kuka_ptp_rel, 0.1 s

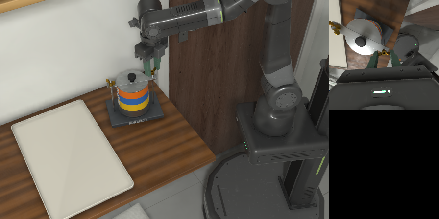R joints 1 20 81 0 79 -131, 502 -70 183, 0 0 -100, -76 -65 0, 34. Torso joints 372. Base. Camera 596 1022 1140, -8 -68 -73, -99 13 -1

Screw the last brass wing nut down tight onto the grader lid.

PTP_REL {A1 0.00, A2 0.08, A3 0.20, A4 0.00, A5 -0.28, A6 0.00}
GRIP(0.0)
